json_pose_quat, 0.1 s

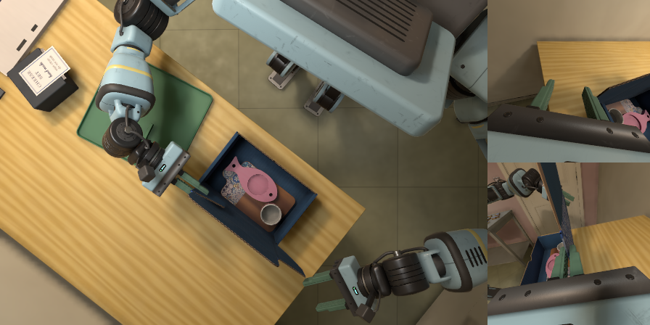R 589 -20 193, 0 95 -31, 100 1 2, 6. L 614 327 184, 77 -36 -52, -42 -91 -1, 54. Base. Camera 454 22 1015, 3 -1 -100, -61 79 -2
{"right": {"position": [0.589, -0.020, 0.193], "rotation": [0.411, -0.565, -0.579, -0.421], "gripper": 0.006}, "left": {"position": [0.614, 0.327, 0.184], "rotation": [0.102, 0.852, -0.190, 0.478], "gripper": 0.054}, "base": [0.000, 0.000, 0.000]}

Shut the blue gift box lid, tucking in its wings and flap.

{"right": {"position": [0.590, -0.021, 0.192], "rotation": [0.406, -0.568, -0.575, -0.425], "gripper": 0.005}, "left": {"position": [0.636, 0.318, 0.178], "rotation": [0.087, 0.854, -0.162, 0.486]}}
